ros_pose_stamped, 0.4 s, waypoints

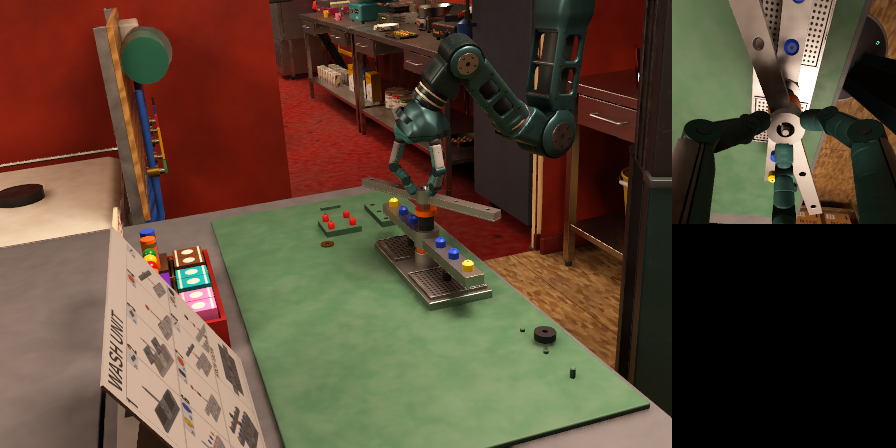R 330 171 1065, -1 0 -100, -99 -12 1, 28, tips 0 -23 152, 22 13 152, -16 9 151. Base. Camera 184 1394 1487, 24 -90 -37, -97 -22 -9
pose: {position: {x: 0.3298, y: 0.1705, z: 1.0646}, orientation: {x: 0.748, y: -0.664, z: -0.004, w: 0.002}}
gripper: {position: 0.0277}
thumb: {thumb_x: 0.0000, thumb_y: -0.0227, thumb_z: 0.1521}
index: {index_x: 0.0218, index_y: 0.0126, index_z: 0.1516}
middle: {middle_x: -0.0161, middle_y: 0.0093, middle_z: 0.1510}
base: {forward: 0.0000, left: 0.0000, turn_left: 0.000}

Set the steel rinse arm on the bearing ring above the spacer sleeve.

pose: {position: {x: 0.3310, y: 0.1709, z: 1.0552}, orientation: {x: 0.660, y: -0.751, z: -0.001, w: -0.001}}
gripper: {position: 0.0131}
thumb: {thumb_x: 0.0010, thumb_y: -0.0036, thumb_z: 0.1428}
index: {index_x: -0.0060, index_y: -0.0033, index_z: 0.1338}
middle: {middle_x: 0.0079, middle_y: 0.0013, middle_z: 0.1380}
